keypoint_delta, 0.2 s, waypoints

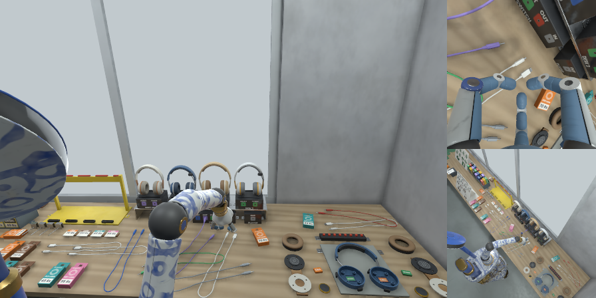R -16 695 899, 13 89 44, 96 -23 18, 20, tips 0 -18 132, 15 9 133, -16 9 132. Base. Camera 784, -1 33 94, 100 4 0

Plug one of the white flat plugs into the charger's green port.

R521520495506500499497502497t500501501i499500499m500500500 B499499500
